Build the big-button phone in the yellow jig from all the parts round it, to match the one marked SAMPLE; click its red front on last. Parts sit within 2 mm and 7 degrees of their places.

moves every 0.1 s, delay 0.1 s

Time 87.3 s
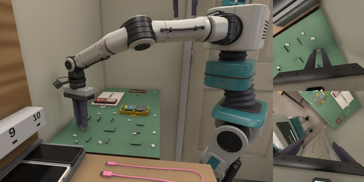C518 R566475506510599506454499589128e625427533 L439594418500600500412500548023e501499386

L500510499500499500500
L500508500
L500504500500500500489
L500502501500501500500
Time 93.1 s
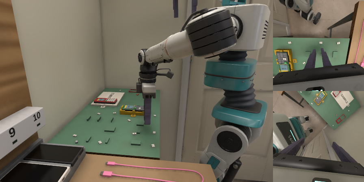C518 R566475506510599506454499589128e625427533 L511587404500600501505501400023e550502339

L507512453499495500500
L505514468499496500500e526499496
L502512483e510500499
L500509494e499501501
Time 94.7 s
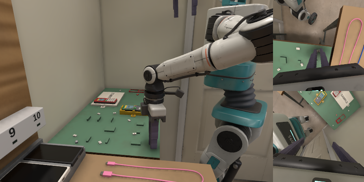C518 R566475506510599506454499589128e625427533 L514597385500600500513500401014e562501336

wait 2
L500492500
L500483502
L499479512500501500500e497501501
L497479524500503500500e485505503
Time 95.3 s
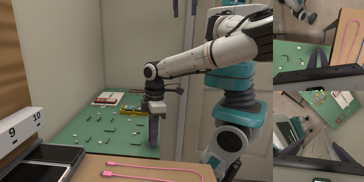C518 R566475506510599506454499589128e625427533 L514592386500600500513500401014e563501336

L494484541500504500500
L494490555500506499500
L493495565500507499500
L492499569500507500500
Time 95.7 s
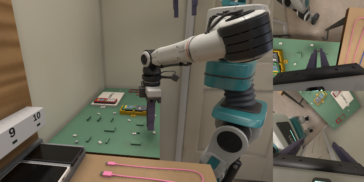C518 R566475506510599506454499589128e625427533 L511586407500600500505500400014e538500343

L492500570500508500500
L492500569501508500500
L493500566501507500500e448485563
L493500561501506500500e460488561
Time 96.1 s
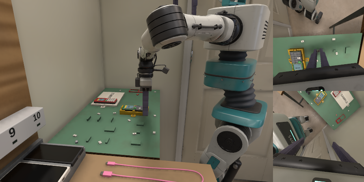C518 R566475506510599506454499589128e625427533 L508586437500600499493499400014e508494371

L494502547501505500500e475494547
Re500498501 L497505532501504500500e486498532
L498505516
L499504505
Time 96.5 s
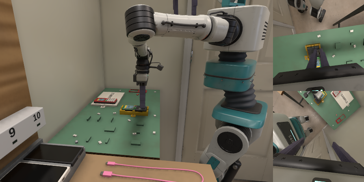C518 R566475506510599506454499589128e625427533 L507587456500600499486499401014e500492387

L500503500
L499501500501500500500
hold
hold
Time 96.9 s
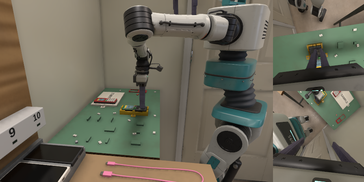C518 R566475506510599506454499589128e625427533 L506589456500600500486500401014e500492387

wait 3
L499501499
L498503500
hold
L500501500500500500505
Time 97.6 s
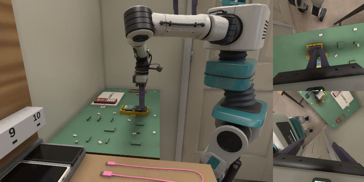C518 R566475506510599506454499589128e625427533 L506589456500600500486500401014e500493387

L500501500
hold
L500501500
hold
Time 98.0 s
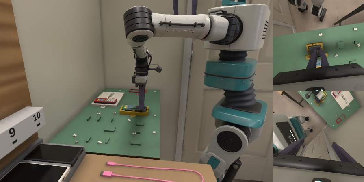C518 R566475506510599506454499589128e625427533 L506590456500600500486500401019e500493387

hold
hold
hold
L501496498500500500504
L502492493
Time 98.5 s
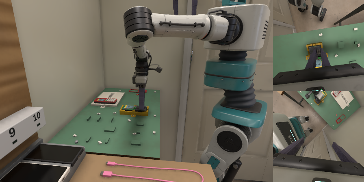C518 R566475506510599506454499589128e625427533 L506589455500600500486500401020e500493387

L505493480
L508496464
L512498450
L515500442
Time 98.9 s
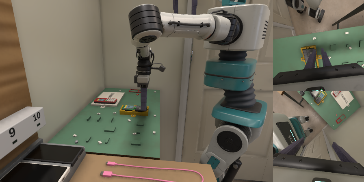C518 R566475506510599506454499589128e625427533 L509587441500600500486500401023e509494370

L516504440
L515508440
L513511447
L510514457
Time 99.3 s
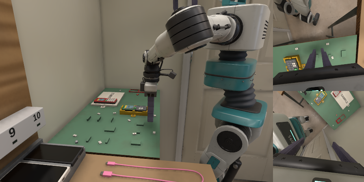C518 R566475506510599506454499589128e625427533 L515590415500600501486501401023e533499346

L506513474
L502509489
L501505497
hold
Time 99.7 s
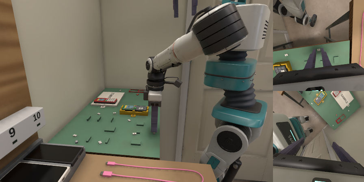C518 R566475506510599506454499589128e625427533 L517594408500600500486500401023e540498342

L500500500
hold
hold
L500505500500501500500
L500509500
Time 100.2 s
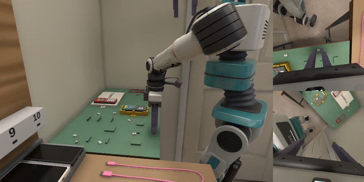C518 R566475506510599506454499589128e625427533 L517595408500600500486500401023e539498343

L500508500500501500500e493496503
L500504499500500500489e495495502
L500502500
L500501500500499500500
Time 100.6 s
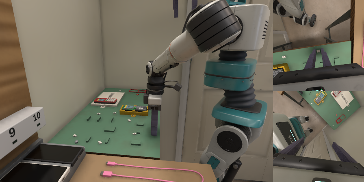C518 R566475506510599506454499589128e625427533 L517597408500600500485500401019e537497344

hold
L500500500
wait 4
L500491501500501500500
L500483502500503500500
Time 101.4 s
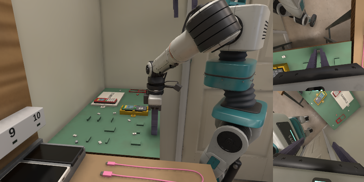C518 R566475506510599506454499589128e625427533 L517597408500600500486500401014e538497343

L499479505500510500500
L498479509500517500500
L498484513500526500500
L497491518500535500500
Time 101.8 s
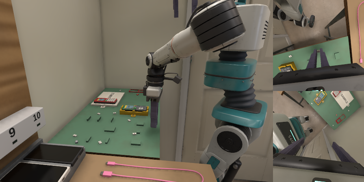C518 R566475506510599506454499589128e625427533 L517588411500600500466500406014e537496344

L496496523500543500500
L495499526500549500500
L495500528500553500500
L495500529500554500500
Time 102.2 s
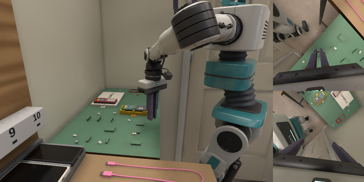C518 R566475506510599506454499589128e625427533 L515586423500600500409500459014e525497352

L495500529500555500500
L494500529500555500500e472499527
L494500529500555500500e474497528
L494500529501555500500e477496529
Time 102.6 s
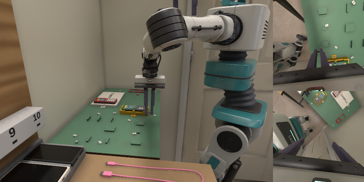C518 R566475506510599506454499589128e625426533 L513586435500600499405500531014e512497365

L495500529501555500500e481498528
L495500528500554500500
L496500525500550500500
L496500523501544500500
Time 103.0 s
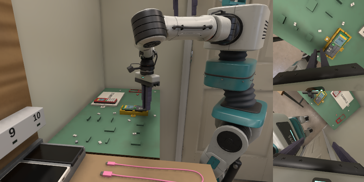C518 R566475506510599506454499589128e625427533 L510586447500600500460500591014e504496377

L497502518500535500500
L497504514500526500500
L498505509500517500500
L499505505501510500500
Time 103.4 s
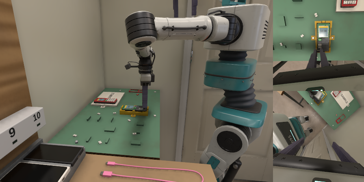C518 R566475506510599506454499589128e625427533 L509587455500600500508500600014e501497385

Le499497503
hold
hold
L500500500500500500500
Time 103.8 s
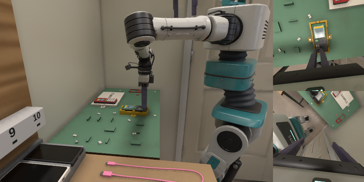C518 R566475506510599506454499589128e625427533 L509589456500600500514500599014e501496385

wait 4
L500501500499501500500
L500503499499502500500
hold
L499501500500500500505
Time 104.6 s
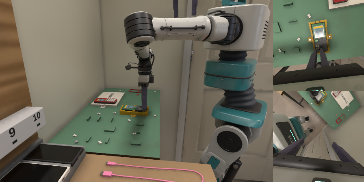C518 R566475506510599506454499589128e625427533 L509589455500600499515501599014e501497385

L500501500
L500501500
L500501500
hold
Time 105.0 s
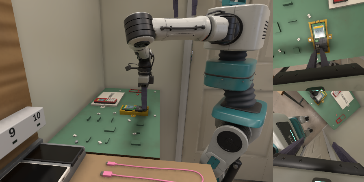C518 R566475506510599506454499589128e625427533 L509590455500600499515501599019e501497386

hold
hold
hold
L500496502500501500504
L499492506
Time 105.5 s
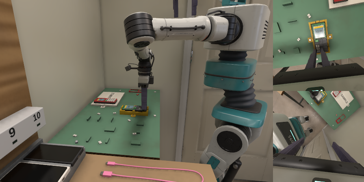C518 R566475506510599506454499589128e625427533 L509589456500600500516500599019e501497386

L498493517500503500500
L497496530500506500500
L495498547500509500500
L493500560500511500500e489497559
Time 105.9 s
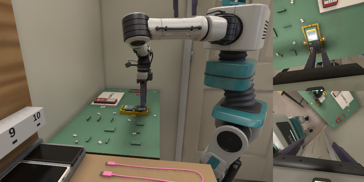C518 R566475506510599506454499589128e625427533 L507587473500600499526501596023e497496399

L492500566501513500500
L492499569501514501500
L492500570501514501500
L492501570501513500500
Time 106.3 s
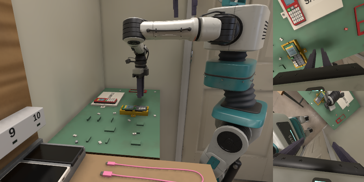C518 R566475506510599506454499589128e625427533 L504587503500600499546500589023e498497428

L492503568501513500500
L493507563501512501500
L494512551501510501500
L495515537501507501500
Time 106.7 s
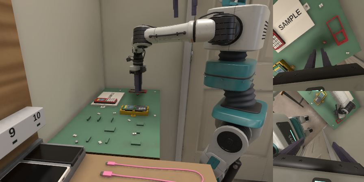C518 R566475506510599506454499589128e625427533 L502591529501600499560500580023e510504455

L496513521501504501500
L497509509
L497506502
L498502500501500501500
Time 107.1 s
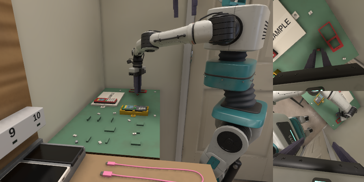C518 R566475506510599506454499589128e625427533 L501594533501600499562500579023e515507462

hold
hold
L499506500
L499510500500499500500
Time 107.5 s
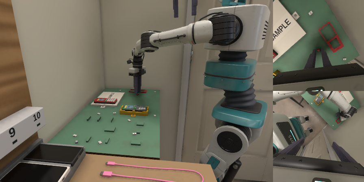C518 R566475506510599506454499589128e625427533 L501596533500600500562500579023e515508462

L500509500
L500505500500500500489
hold
L500500500500501500500
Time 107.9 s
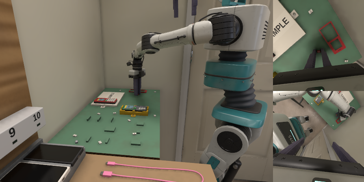C518 R566475506510599506454499589128e625427533 L501598533500600500561500579023e516509462

hold
hold
hold
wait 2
L500492499
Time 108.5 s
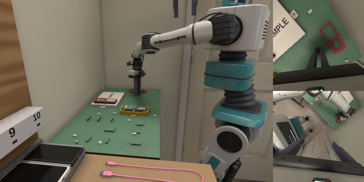C518 R566475506510599506454499589128e625427533 L501598533500600500562500578014e516509462

L500484496
L499479486500497500500
L499479472500493500500
L498484454500490500500
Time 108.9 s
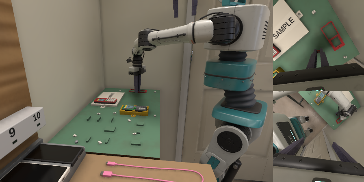C518 R566475506510599506454499589128e625427533 L501589526500600500558500581014e508503454

L498490440500487500500
L498495433500485499500
L498499430499484499500e483489435
L498501428499484499500e490491436
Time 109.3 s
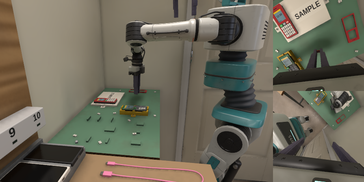C518 R566475506510599506454499589128e625427533 L499586494499600501536500593014e497497425

L498501430499484499500
L499503437499486499500
L499506447499488499500
L499506464499492499500
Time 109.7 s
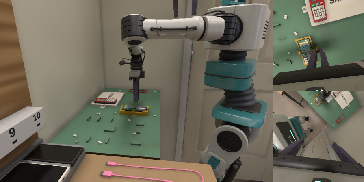C518 R566475506510599506454499589128e625427533 L498587471499600501519499598014e497496399

L500505480498496499500
L500503492
L500501498499499500500
hold
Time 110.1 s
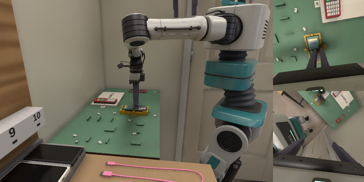C518 R566475506510599506454499589128e625427533 L498589465500600500514500599014e498496394

hold
hold
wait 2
L500503500
L499506500500499500500
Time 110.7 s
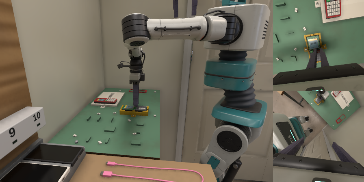C518 R566475506510599506454499589128e625427533 L498590465500600499514501599014e498497395

L499505500
L500503500500500500505
hold
L500501500
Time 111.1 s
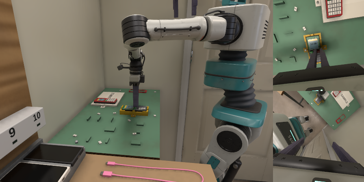C518 R566475506510599506454499589128e625427533 L498591465500600499514501599014e498497395

hold
hold
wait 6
L500496499500499500504
L502491498
